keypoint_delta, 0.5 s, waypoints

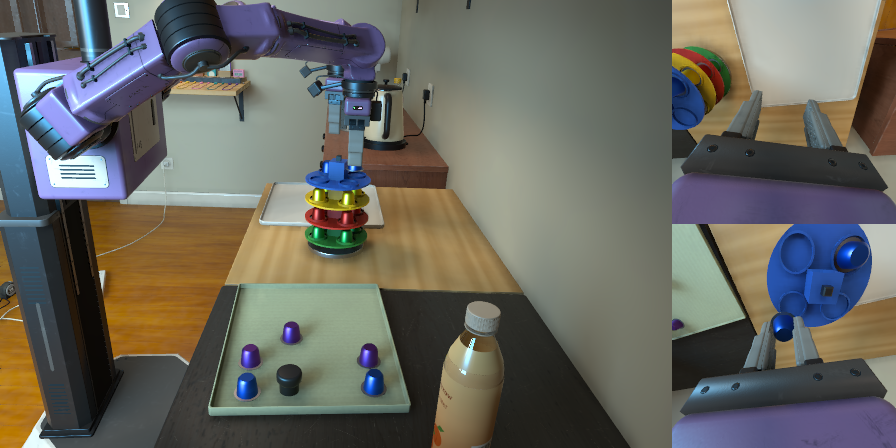R 49 260 980, 0 100 0, 6 0 100, 26. L 14 254 1257, 0 100 0, 28 0 96, 56. Base. Camera 490, 1 38 92, 100 -3 0

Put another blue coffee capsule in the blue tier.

R508495579503501505497500496 L500500501500500498500500498 B500500500
